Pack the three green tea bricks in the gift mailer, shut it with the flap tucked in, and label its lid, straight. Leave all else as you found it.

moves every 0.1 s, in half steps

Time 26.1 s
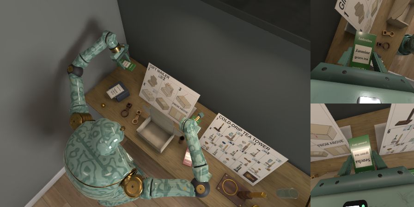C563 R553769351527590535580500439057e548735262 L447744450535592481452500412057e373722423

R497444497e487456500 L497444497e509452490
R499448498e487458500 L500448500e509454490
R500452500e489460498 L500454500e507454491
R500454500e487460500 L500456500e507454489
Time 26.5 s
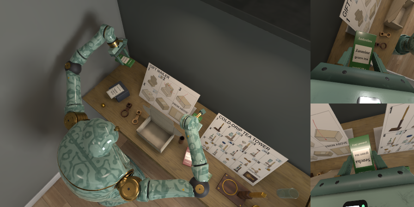C563 R553760351527590535579500439057e546728262 L447735450534592481452500412057e375715421

R500460500e489462500 L500460500e507456491
R503476501e491470499 L503474501e506464493
Re494486500 Le503482497
L501498502500500500500
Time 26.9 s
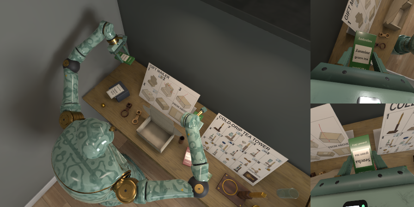C563 R554756351527590535579500439057e544722262 L447731451534592481452500412057e376707420

L500500500
hold
hold
hold
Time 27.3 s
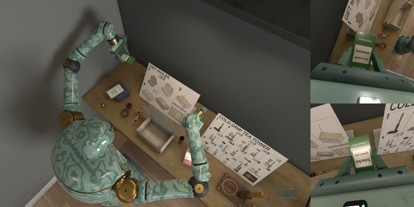C563 R554756351527590535579500439057e544722262 L447731451534592481452500412057e376708420

B497495498
B492487494
R500498494501500502500 B487478490
B482470486
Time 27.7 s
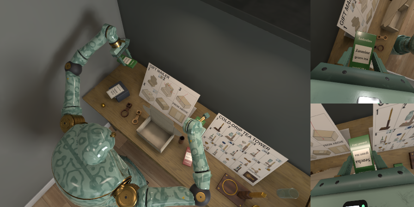C563 R557756340527590534578500438057e545722254 L453731442534592480450500413057e380708414

R500498496 B477463483
B475459481
L499496496500500500500 B474457480
B473457480
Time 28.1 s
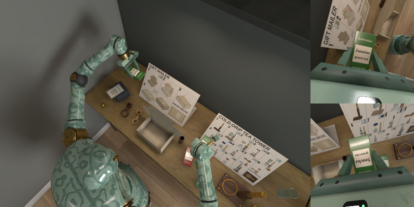C563 R565756311529590533574500433057e547723226 L466731418532592479445500417057e391708396

B474459481
B477463483
B482470486
B486477489
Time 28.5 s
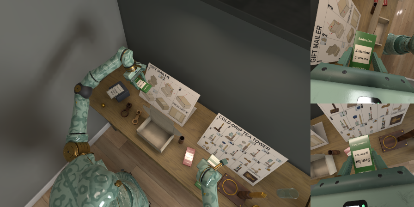C563 R569756286531590531571501430057e548723201 L476731398531592477441500419057e401707378

B491485493
L496498501
hold
hold
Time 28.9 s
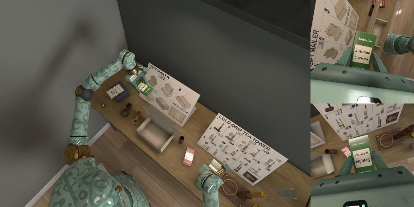C563 R570756282531590531571500429057e548723195 L478731395531592477440500420057e403707374

hold
hold
R482506513500490500500
R461516532500478500500
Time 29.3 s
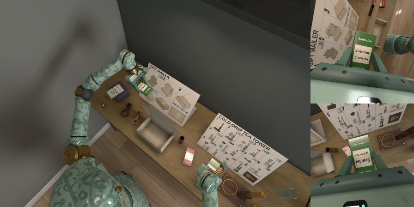C563 R567757284529590532574500433057e548723196 L478731395531592477440500420057e403707374

R447522541500470500500
R440524546500466500500
R435524550502462499500
R435526550502462499500
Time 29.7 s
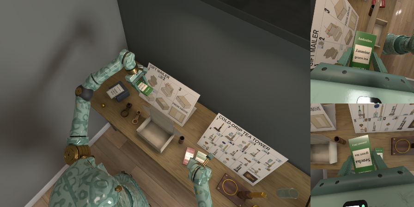C563 R554763295520590539589500455057e548726202 L478731395531592477440500420057e403707374

R435526548500462500500
R437526547500464500500
R440524546500466500500
R443522543501468502500
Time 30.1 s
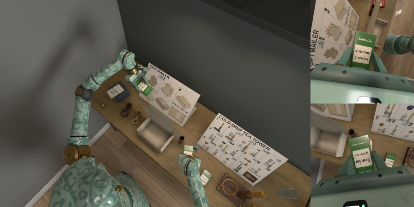C563 R541769305509590542598500480057e548730210 L478731395531592477440500420057e403707374

R445522540503468501500
R445522540502468499500
R440522544500466500500
R436524546500464500500
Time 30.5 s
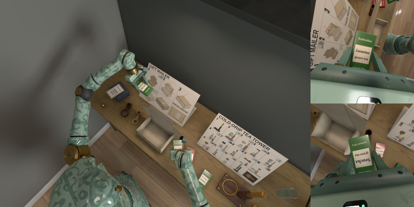C563 R528774315497590543600500505057e546733220 L478731395531592477440500420057e403707374

R438526545502464499500
R443524543502466499500
R446522539500468500500
R446522538500470500500
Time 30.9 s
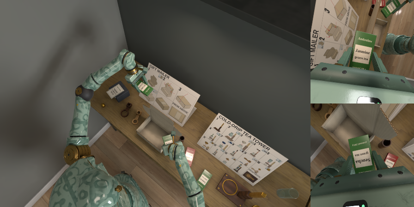C563 R516780324487590541595500530057e543736231 L478731395531592477440500420057e403707374

R441522542502468499500
R438524545502464499500
R436526546500464500500
R436526546501464502500
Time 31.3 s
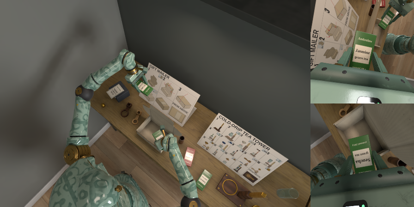C563 R502786334476590536584500555057e537739243 L478731395531592477440500420057e403707374

R436526546502462499500
R439526542502464499500
R446522538502468499500
R457516529502476499500
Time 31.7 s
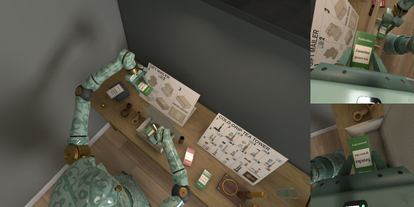C563 R489791343468590529567500574057e527741255 L478731395531592477440500420057e403707374

R476508515500486500500
hold
R499498498 L499498498
hold
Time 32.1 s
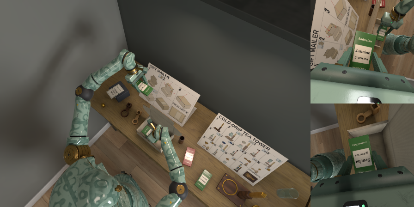C563 R487792344467590528564500577057e524742258 L478731395531592477440500420057e403707374

hold
hold
R516512513
R530530527
R527552526
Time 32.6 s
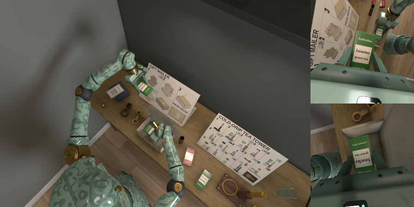C563 R491797348466590527564500577057e521743261 L478731395531592477440500420057e403707374

R517566517
R507574508
R503576501
R500564500
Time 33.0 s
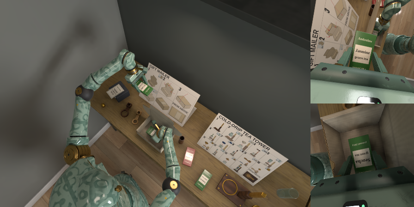C563 R493813349466590528564500577057e516751263 L478731395531592477440500420057e403707374

R500544500
R497522499
R499506498
hold
hold
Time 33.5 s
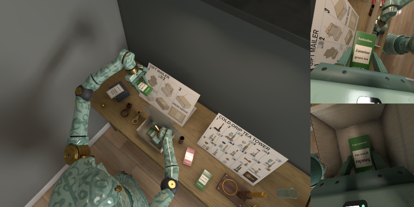C563 R493817349467590528564500577057e514754263 L478731395531592477440500420057e403707374

R499500498501500502516
hold
hold
hold
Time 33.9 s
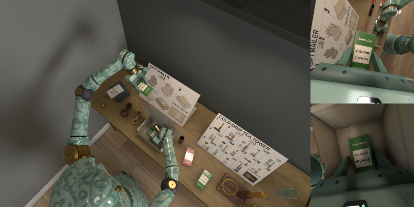C563 R493818349466590528564500577073e514754263 L478731395531592477440500420057e403708374

R500484500 L496502484
R499458498 L488510457
R496426495 L482520430500502500500
R493404492 L480528412
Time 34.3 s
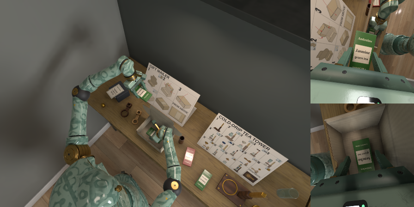C563 R493806349466590528564500577073e517750262 L476734385531592477440501420057e397711375

R506406481500508500500 L480538403
R526428462500520500500e554472456 L486548405498502501500
R546454446498528501500e562488438 L498552420
R558474438498534501500e561494428 L508554441498502501500
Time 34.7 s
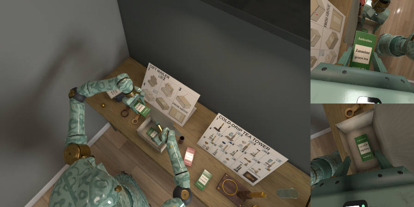C563 R500793340471590533575500566073e528743253 L474745366531592477439500421057e389718376

R561486436498538501503e555498424 L516562458
R561488436498538501500 L521576460499502498500
R563492436498538501500 L524578461499502498500
R563490436498536501500 L523570466
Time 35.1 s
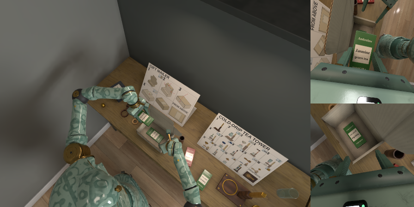C563 R513790327482590540591500541076e539742237 L479761358531592476438500421057e391723377

R558490440498534501500 L523570466500502500500
R550492447497530499500 L526576462
R551492449497530499503 L528584462
R557490442498534501500 L529588457500502500500
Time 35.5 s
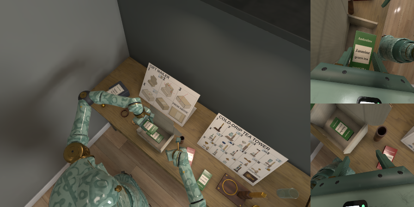C563 R525788315492590542598500518079e545741223 L485779350530592475437500422057e397730378

R560488437498536501500 L527584458
R558490438498534501500 L523570466499502498500
R554492444498532501500 L517548477e523516498
R550494447499530498500 L507520489
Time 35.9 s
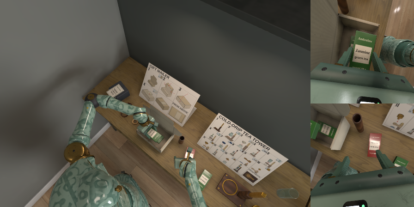C563 R538786302502591542600501493079e548740209 L490792344530592475436500423057e404736377

R552500444499532498503
R556506438498534501500 L498498501
R559514435498536501500
R563520434498536501500
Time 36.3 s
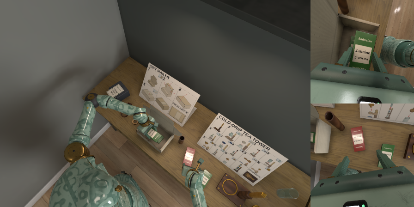C563 R551788289513591540594501467082e548740196 L490792344530592475436500423057e404736377

R563524434498538501500
R562526432497538499500
R556524438499534498503
R548522446500530500500
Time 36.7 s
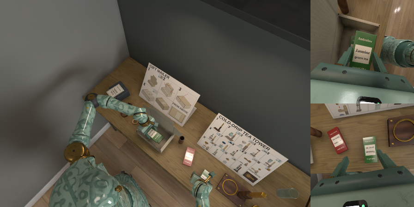C563 R564794275523591534582500443085e546742185 L490792344530592475436500423057e404736377

R533514464500520500500
R515506484
R501500497497502499500
hold
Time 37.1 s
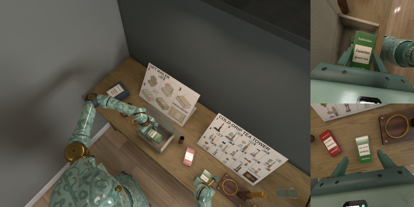C563 R567795272525591532578500438085e545742182 L490792344530592475436500423057e404736377

hold
hold
hold
R506524504 L511514511
R514554510502502499500 L520530520
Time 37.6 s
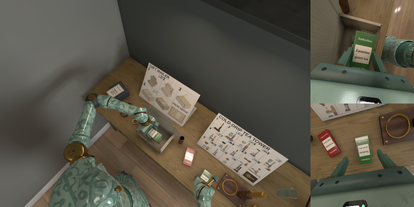C563 R568799272526591532578500438085e545743183 L491794345530592475436500423057e405737377

R520578514500504500500 L522548518
R521584516500504500500 L513558512502498499500
R513572512 L505562507
R504556505 L501562502
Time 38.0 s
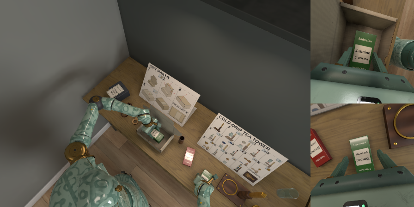C563 R572816275526592531577500436085e545751188 L494807348530592475437500423057e408742376

R501530502 L499550498
L499534498
L498516501
L498504501
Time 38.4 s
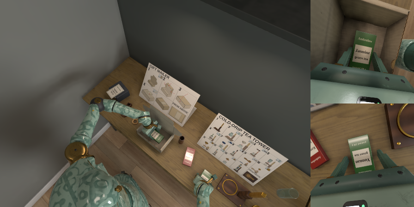C563 R572818276526591531577500436085e544753189 L494813348530592475437500423057e409746376

L498504501500500500500
hold
R500498500500500500460 L498504501500500500516
R500498500500500500460
R500498500500500500460
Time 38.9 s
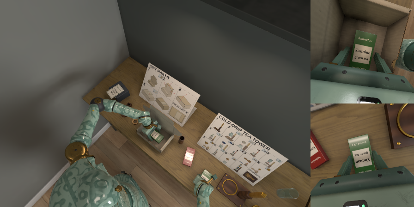C563 R572818276526591531577500436058e544753189 L494814348530592475437500423073e409746376

R497500499500500500490
R497494499500500500490 L499494498
R497472499500500500490 L499476498
R498444501 L497452499
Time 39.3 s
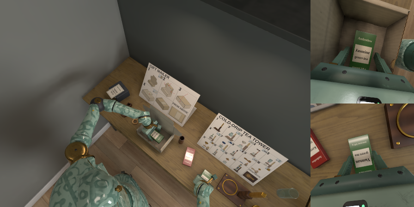C563 R572816276526591531577500436057e544752189 L494812348530592475437500423073e408745376

R488424507500492500500 L496428495
R473420512500482500500 L493414494
R458440520500474500500 L493408494
R449464528500468500500e505478509 L496410495
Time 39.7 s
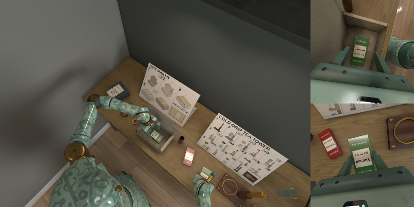C563 R566801278523591534584500446057e546746188 L493794347531592475437500423073e406738377

R445474529500464500500 L497424497
R446476527500464500500 L499440498
R450480525500468500500 L499466498
R455480523500472500500
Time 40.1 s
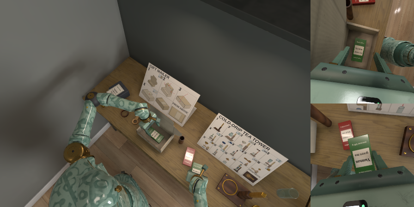C563 R555796284513591539595499469057e547743191 L493782346530592475437500423073e406732377

R455480523500472500500 L500498500
R451478523501470502500
R449478523501470502500
R452478525500470500500
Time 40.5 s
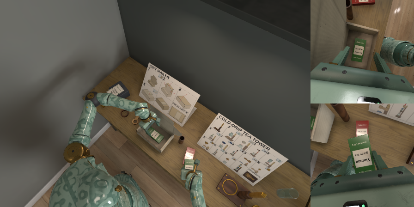C563 R543792290503591540600500493057e548741197 L493781347530592475437500423073e406732377

R453480524500470500500
R456482521500472500500
R454480519500472500500
R449476523500468500500
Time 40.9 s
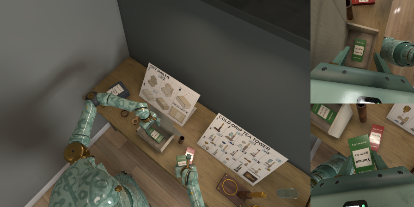C563 R535788294495592540599500513057e548739201 L493782347530592475437500423073e406732377

R443474526500464500500
R445476525500466500500
R453480522500470500500
R463484516501478502500
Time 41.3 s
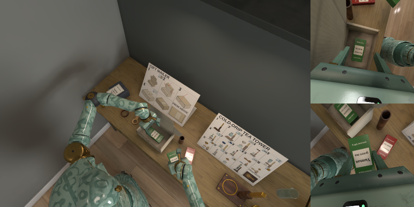C563 R523783300486592537593500537057e548737209 L493782347530592475437500423073e406732377

R478490508501488502500
hold
hold
R499500498502500499500
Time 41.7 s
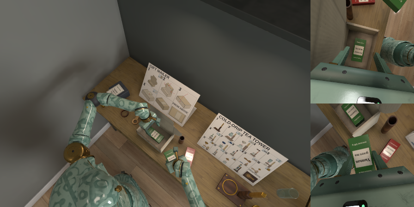C563 R520782301483591537591500542057e548736211 L493782347530592475437500423073e406732377

hold
R500498500
B500500501
B499500508
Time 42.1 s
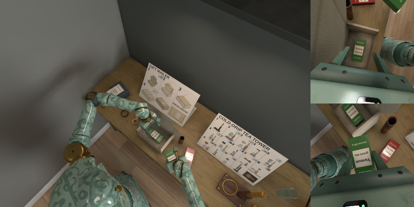C563 R521782301483591537591500542057e548737211 L493782347530592475437500423073e406732377

B497500522
R497498499 B495499538
L496498500 B494499551
B493499561
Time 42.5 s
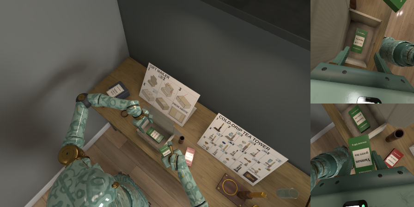C563 R512782310479591535586500552057e549737223 L479781353533592478445500416073e390732374

B492499567
B492499568
B492499567
B492499562
